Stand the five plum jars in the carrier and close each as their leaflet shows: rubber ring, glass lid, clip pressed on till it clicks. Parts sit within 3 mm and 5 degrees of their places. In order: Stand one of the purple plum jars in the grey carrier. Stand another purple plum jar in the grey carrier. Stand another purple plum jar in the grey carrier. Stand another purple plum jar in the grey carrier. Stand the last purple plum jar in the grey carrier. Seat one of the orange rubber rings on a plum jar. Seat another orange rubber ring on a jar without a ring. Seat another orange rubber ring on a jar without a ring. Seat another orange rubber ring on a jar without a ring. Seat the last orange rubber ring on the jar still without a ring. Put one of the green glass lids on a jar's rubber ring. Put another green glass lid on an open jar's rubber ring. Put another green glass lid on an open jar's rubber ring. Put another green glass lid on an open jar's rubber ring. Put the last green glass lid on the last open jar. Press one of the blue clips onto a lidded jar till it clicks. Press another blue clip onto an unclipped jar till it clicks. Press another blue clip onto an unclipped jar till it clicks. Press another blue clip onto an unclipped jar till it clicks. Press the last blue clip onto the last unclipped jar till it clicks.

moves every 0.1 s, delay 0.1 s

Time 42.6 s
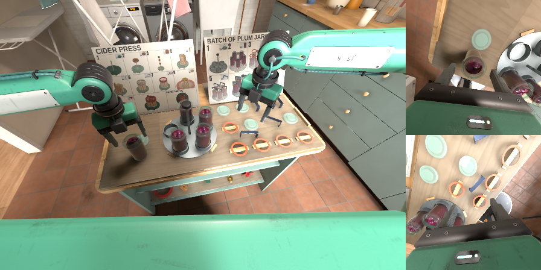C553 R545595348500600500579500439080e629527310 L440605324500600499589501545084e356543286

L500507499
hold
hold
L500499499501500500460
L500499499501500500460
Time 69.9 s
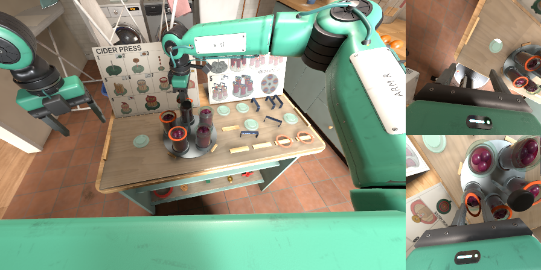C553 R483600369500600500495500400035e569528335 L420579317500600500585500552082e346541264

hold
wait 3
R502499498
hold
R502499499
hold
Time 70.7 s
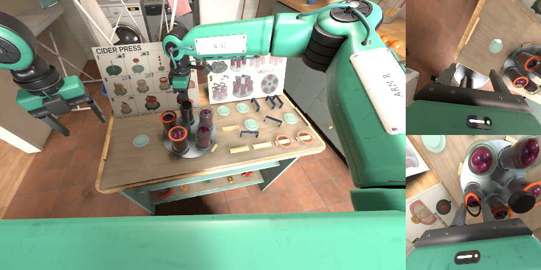C553 R483600369500600500495500400035e569529335 L420579317500600500585500552082e346541264

hold
R501500498500499500500
R501500498500499500528
R501500498
hold
hold
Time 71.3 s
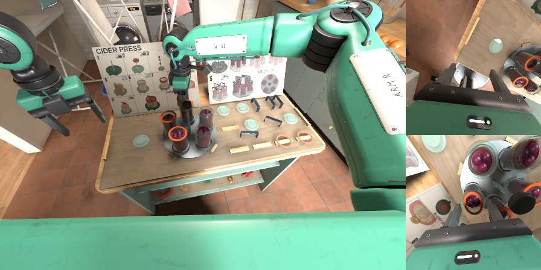C553 R483600369500600500496500400060e569529335 L420579317500600500585500552082e346541264

R501500499
R501503499
R501507499500500500514
R501507499
R501505500
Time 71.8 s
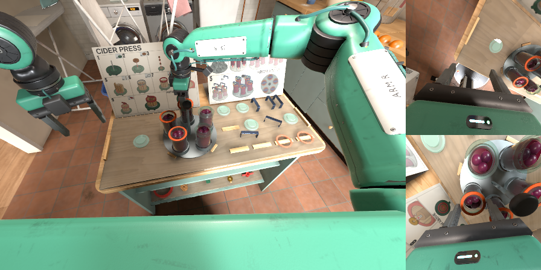C553 R483602369500600500496500400063e569530335 L420579317500600500585500552082e346541264

R501502504
R502500507
R502499506
R501499501
R501498496
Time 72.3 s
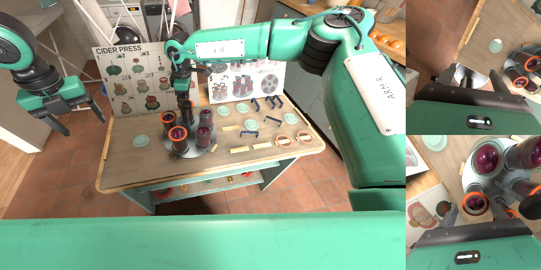C553 R483604371500600500496500400077e568531335 L420579317500600500585500552082e346541264

R500497494501500500500
R501497495
hold
R501499499
hold
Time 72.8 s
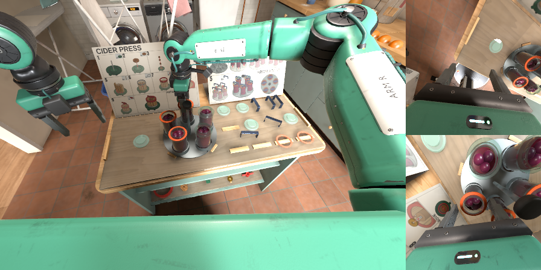C553 R483603369501600501496501400077e569530335 L420579317500600500585500552082e346541264

hold
hold
R501486499
R501472499500499500500
R504458499500498500500e501479494
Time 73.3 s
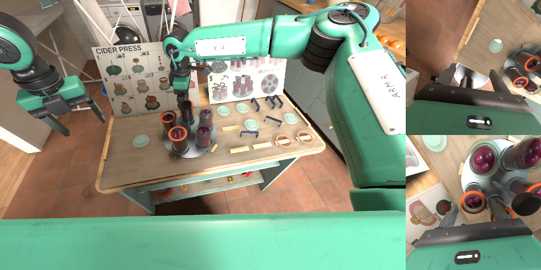C553 R483599369501600500496500400077e569530335 L420579317500600500585500552082e346541264

R509454500500497500500
R525469504500497500500
R540490507500497500503
R550505507500497500500
R551512505500497500500
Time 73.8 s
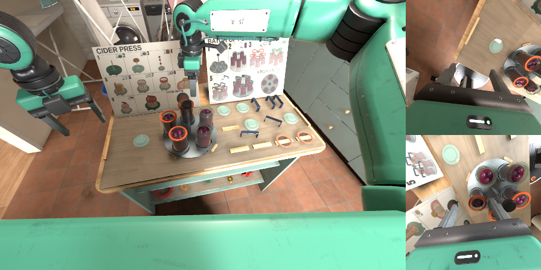C553 R496585372501600501501501400080e577522332 L420579317500600500585500552082e346541264

R551515502500497500500
R550515500500497500500e540508491
R551516497500497500500e539507489
R551516495500497500500
R551516493499497500500
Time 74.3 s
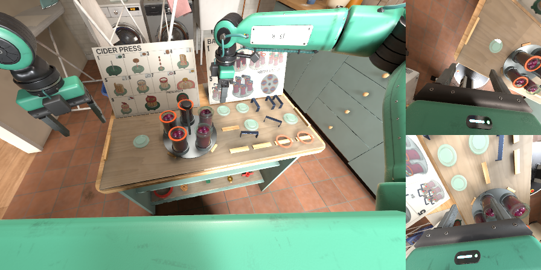C553 R519593373500600501506501400080e600526327 L420579317500600500585500552082e346542264

R550515490
R549515487500498500500
R548515484500497500500e537508477
R547515482500497499500
R546514480500497499500
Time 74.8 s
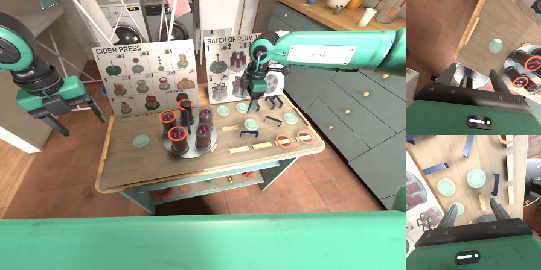C553 R548603367500600500512500401080e622531317 L420579317500600500585500552082e346541264

R545515477500497500500
R544516475500497500500
R543516473500497500500
R541516471499497500500e531511464
R539516469500497500500e527509463
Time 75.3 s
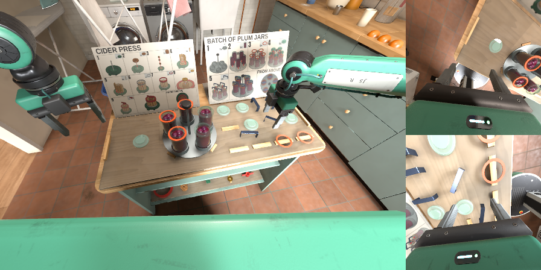C553 R572611355500600501518501402080e642537300 L420579317500600500585500552082e346541264

R536516469500497500500
R527515476
R517512484499499499500
R508507492499499499500
R503502497
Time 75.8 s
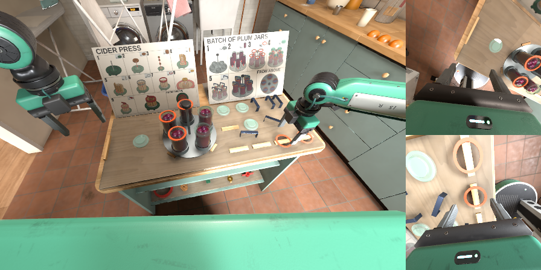C553 R587619344501600500521500402080e654543283 L420579317500600500585500552082e345541264

hold
hold
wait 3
R499499499
hold
hold
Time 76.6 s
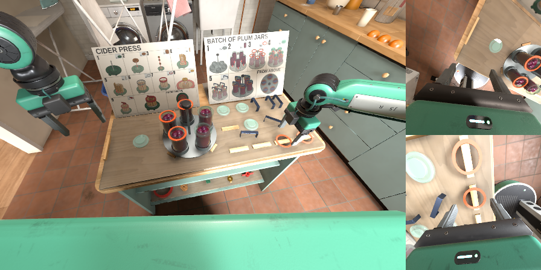C553 R587620343501600500522500402080e654543283 L420579317500600500585500552082e346541264

hold
R500508497
R501516496
R501520497501500501500
R500518498
R500513499
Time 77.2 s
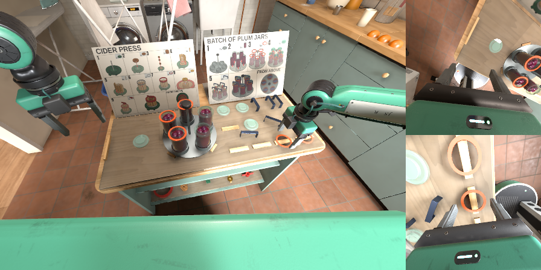C553 R587625342500600500522500402080e654545283 L420579317500600500585500552082e346541264

R500507499
hold
R500500499
R500499499500500500460
R500499499500500500460
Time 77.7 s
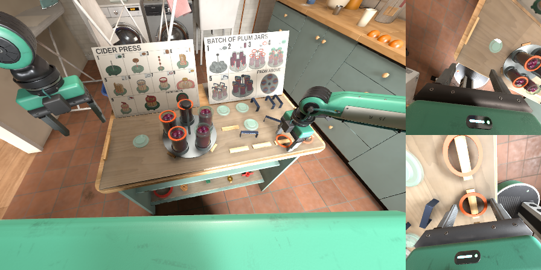C553 R587629342500600501522501402080e654546283 L420579317500600500585500552082e346541264

R500499499500500500460
R500500499500500500490
R500500499500500500492
R500499499500500500490
R500499499500500500492
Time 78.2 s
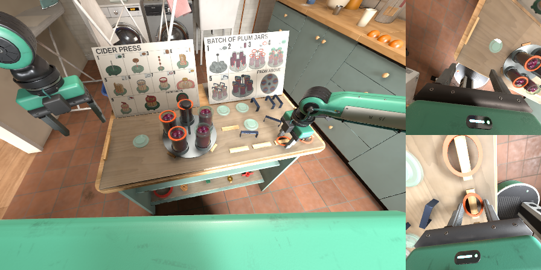C553 R587629342500600501522500402043e654547283 L420579317500600500585500552082e346541264

hold
hold
hold
R499497500
R495487499
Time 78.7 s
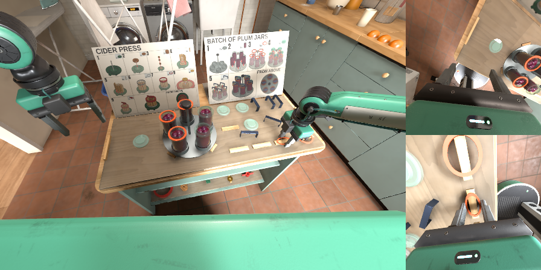C553 R587629342500600500522500402036e654547283 L420579317500600500585500552082e346541264

R487476499
R472472498e490485517
R458474497e483482528
R451478497e475484536
R449481497e471486538
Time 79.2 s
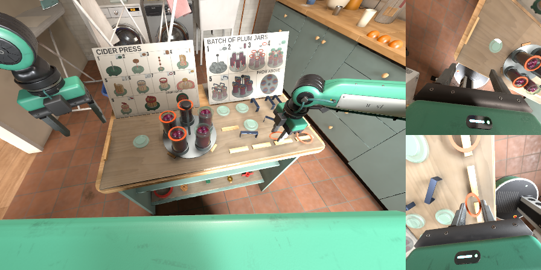C553 R573618342500600501522501402036e650541290 L420579317500600500585500552082e346541264

R449481497500500500500e468486538
R449482497e465485537
R448482496
R448482497
R449482497
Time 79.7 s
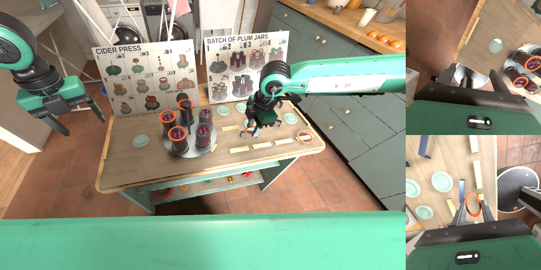C553 R545608340501600501522501402036e633533309 L420579317500600500585500552082e346541264

R449482497500500500500e457485529
R449482497e456484526
R449483497e453488524
R448486497e453491522
R450490497e453493519
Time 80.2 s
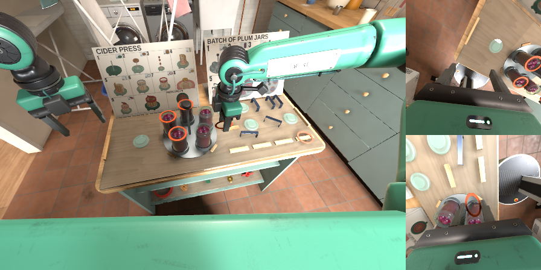C553 R517599338501600501522500402036e610526323 L420579317500600500585500552082e346542264

R461495498
R474499498
R488503498
R498505499
R502504500
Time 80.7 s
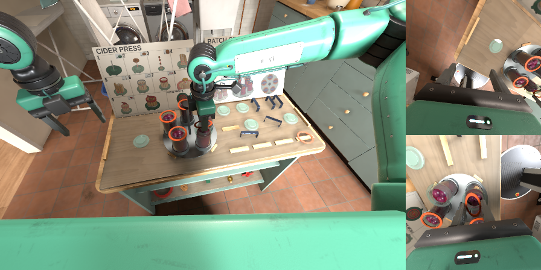C553 R502598337501600501522500402036e593524330 L420579317500600500585500552082e346541264

R501502499
hold
R501500499
hold
hold
hold
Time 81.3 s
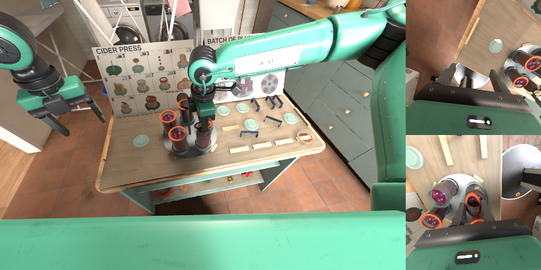C553 R502600338500600501522501402036e593525330 L420579317500600500585500552082e346541264

hold
hold
R502499499
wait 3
R500500499
R499500499500500500527
hold
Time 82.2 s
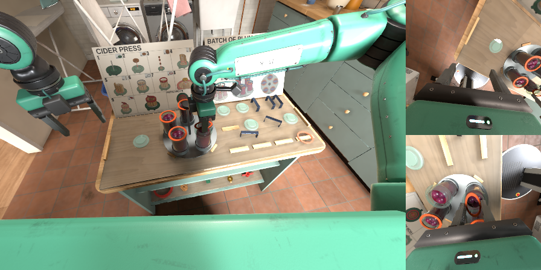C553 R502600338500600501522501402036e593525330 L420579317500600500585500552082e346541264

hold
hold
R501500499
R501503499
R501507499500500500514
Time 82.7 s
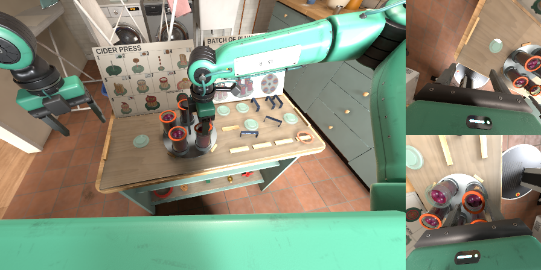C553 R502600338500600501522501402063e592525330 L420579317500600500585500552082e346541264

R501507498
R501505497
R502502494
R503500491
R503499493
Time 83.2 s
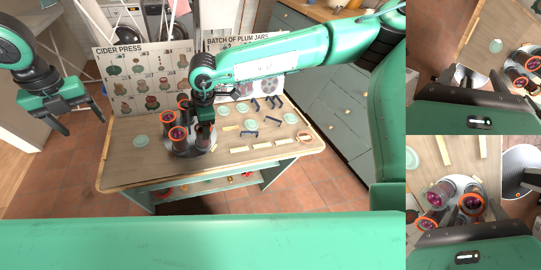C553 R502603336501600500522500402077e592526330 L420579317500600500585500552082e346541264

hold
R500498502
R500498505
R500498503
hold
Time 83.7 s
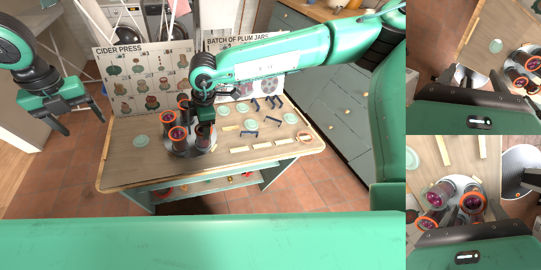C553 R502603337501600501522500402077e592526330 L420579317500600500585500552082e346541264

hold
hold
R510491500
R522485501
R537490502e535496486
R548500503e543502482
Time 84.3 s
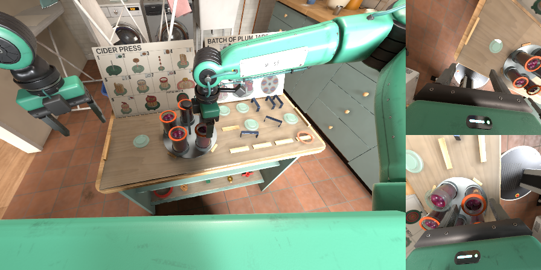C553 R506599337501600501522501402077e597525328 L420579317500600500585500552082e346541264

R552506504e545507480
R552508504500500500503e545511478
R552509504e545510475
R553510504
R552509503
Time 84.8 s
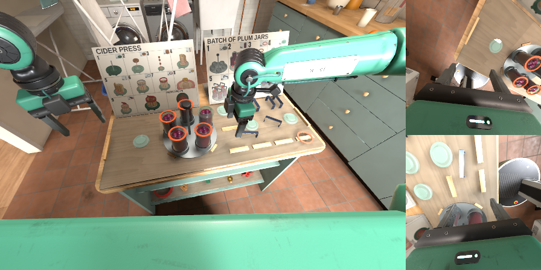C553 R532602340500600501522501402080e621528317 L420579317500600500585500552082e346542264

R552509503
R552509504e535512468
R552509504e532511467
R551509504e529513467
R552509504500500500500e526512466
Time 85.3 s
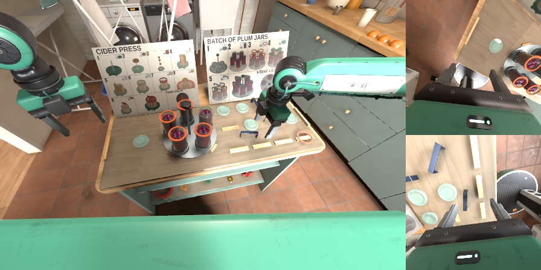C553 R560608343500600500522500402080e642535300 L420579317500600500585500552082e346542264

R552509504
R551509505
R552509505
R552509504
R551510504e513510473
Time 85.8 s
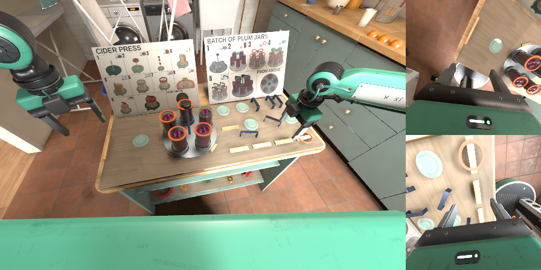C553 R588613346500600500522500402080e655542282 L420579317500600500585500552082e346541264

R549511504e510508477
R537511503e506505485
R524509501
R511504501
R504502499
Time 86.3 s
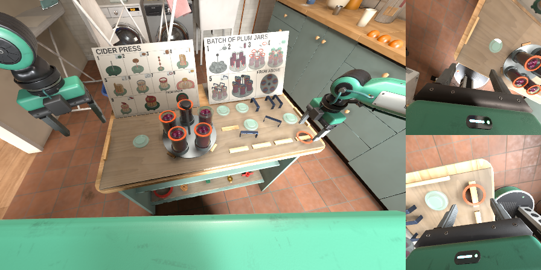C553 R610619348500600500522500402080e659547271 L420579317500600500585500552082e345542264

R500500499
hold
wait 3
R499498499
hold
R499499499
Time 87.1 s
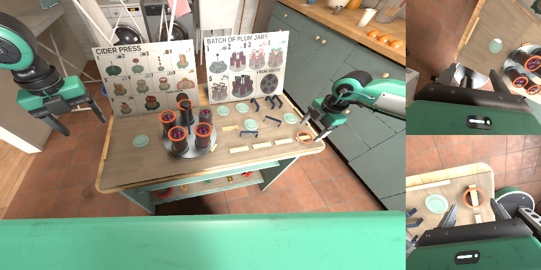C553 R611619348500600500522500402080e660547270 L420579317500600500585500552082e346542264

hold
hold
R501508498501500500500
R502516496
R501520497
R500518498
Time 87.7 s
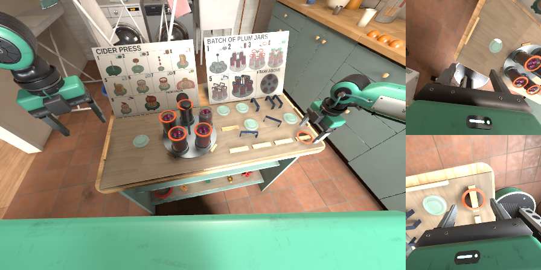C553 R611623348500600501522501402080e660548270 L420579317500600500585500552082e346542264

R500513499
R500507499
hold
R499500499
R500499499500501500460
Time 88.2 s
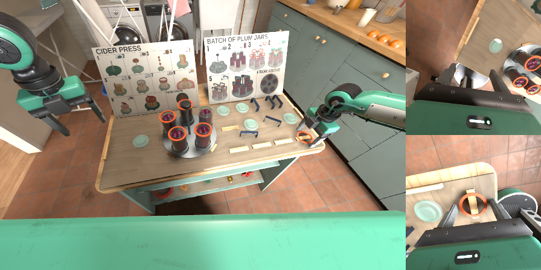C553 R611629347500600501522501402080e660549271 L420579317500600500585500552082e346542264

R500499499500501500460
R500499500500500500469
hold
hold
hold
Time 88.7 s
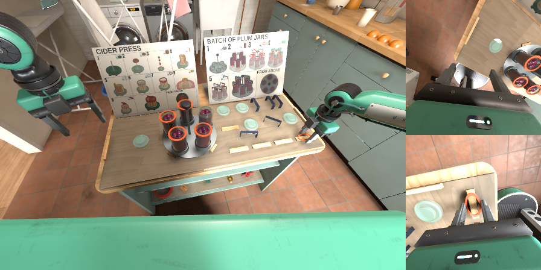C553 R611629347500600500521500402035e660549271 L420579317500600500585500552082e346542264

R499497499 L501501500500500500476
R494487499 L505511505
R487477501 L510522512
R472474503e494488515 L515534519
R458478504 L519541523
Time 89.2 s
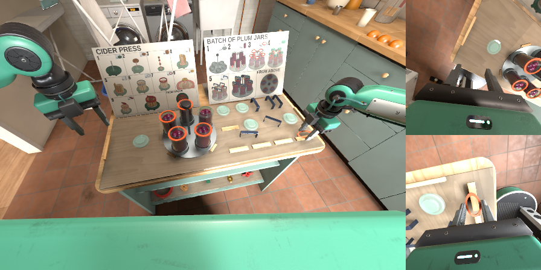C553 R607623348500600501521501402036e659548272 L423586321500600499585501552058e346542268

R450481505 L521545525
R449484506 L521545525e517509534
R448485505 L521545524e517510532
R448485505 L519543522e518512530
R449486505 L514534516
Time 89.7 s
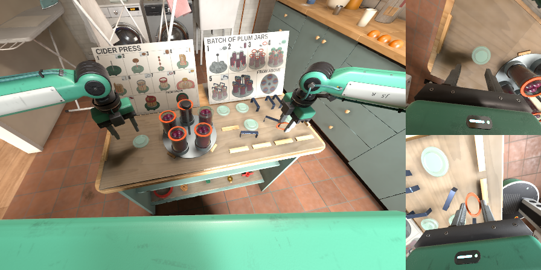C553 R581614351501600501521501402035e651541288 L434610335500600499585501552058e354547284

R448485505e471486537 L508521510
R448485505e467485537 L504511504
R448485505e466488535 L502505501
R449486506e464488533 L500502500
R449486506 L500500500
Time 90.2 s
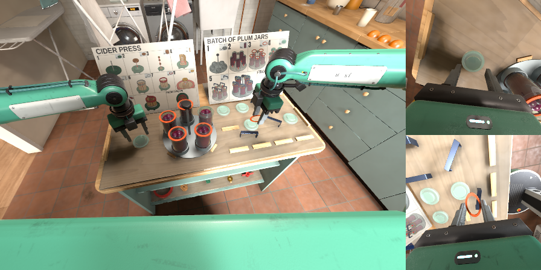C553 R553607354500600501521501402035e635534307 L438619339500600499585500552058e359551291

R449485506
R449486505
R449485505
R449486506500500500500e455491523
R449488506e453492521
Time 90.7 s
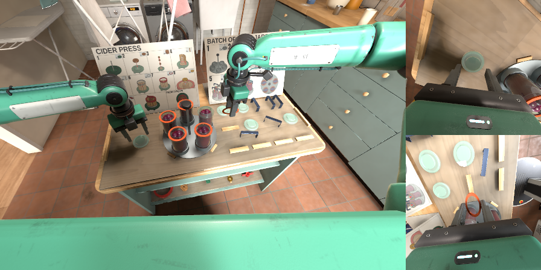C553 R525599357500600501521501402035e613528322 L438619339500600500585500552058e359551291

R450492505e453496519
R461496504e464500514
R475499503e476503509
R489503501e487504505
R498506499e496504502
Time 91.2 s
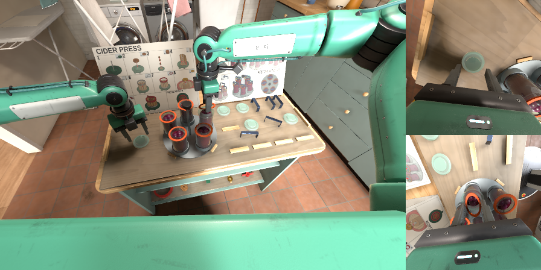C553 R505597359501600500521500402036e593526330 L438619339500600500585500552058e359551291

R501504499
R501501499
R501500499
hold
hold
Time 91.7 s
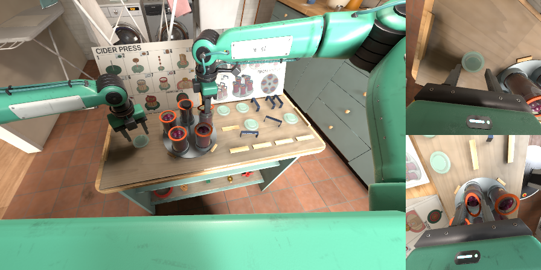C553 R504599359500600501521501402036e592526331 L438619339500600500585500552058e359551291

hold
hold
hold
R502499499
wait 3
R501501499 L500505500
R501503498500500500528 L499509501
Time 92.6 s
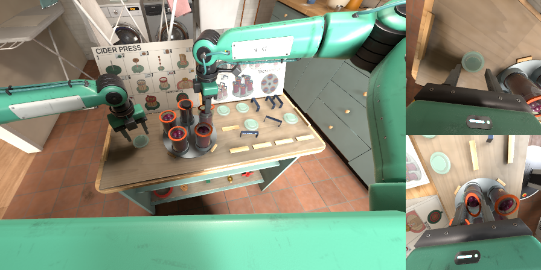C553 R505599359500600501521501402036e592527330 L438619339500600500585500552058e359551291

L499507500
L500502499
hold
R501500499 L501500499
R501504499 L501504500
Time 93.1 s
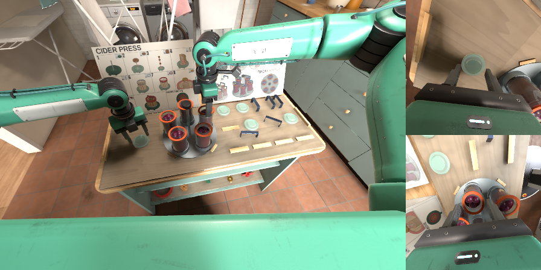C553 R505600359500600501521501402064e592527331 L437622339500600500585500552058e359552291

R501507499500500500514 L501507500
R500507500 L501506499
R500505501
R500502504 L500502499
R500500507 L500503499
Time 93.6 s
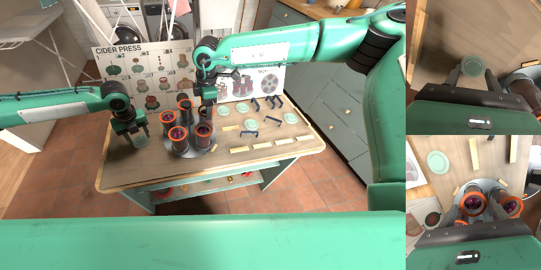C553 R504603359500600500521500402078e591529331 L437625339500600500585500552058e359553291

L501503499
L501502499500500501460
R501498497 L501500499500500501460
R502497494 L501499499500500500465
hold
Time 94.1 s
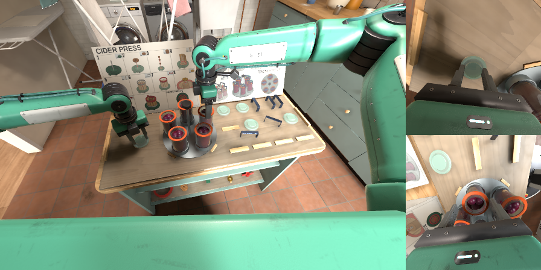C553 R504603361501600500521500402078e591529331 L437626339499600500585501552041e359554292

hold
hold
hold
hold
R511492501 L504486496
R522487506 L508472491
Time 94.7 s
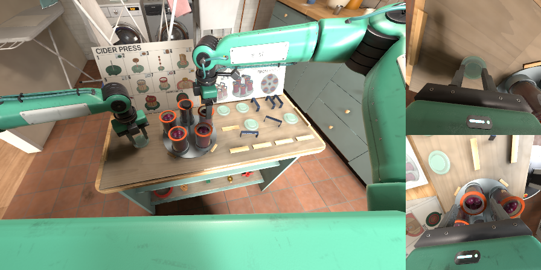C553 R505602360501600500521500402078e591529331 L437626339500600499585501552040e359554291

R533496513 L517463482
R539511520 L525462474e507482508
R537522529 L532462472
R530526535500500500481e508517501 L535464473500500500500
R521528539e497517505 L539466481
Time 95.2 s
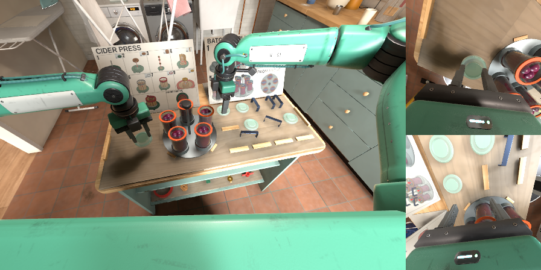C553 R521606372500600500521500402078e602532328 L449607328499600500585500552040e361546294

R513527539 L541467493
R507523530 L537472515
R503515519 L529479534
R500507509 L518487547
R499503503 L509493550
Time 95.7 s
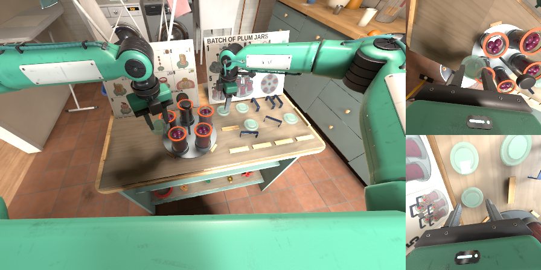C553 R527618387500600500521500402059e598540331 L466593335499600499585501552040e376538308

L504497540e515500511
R500500500 L501500527e510500507
L500503513
L500506504
L500505499
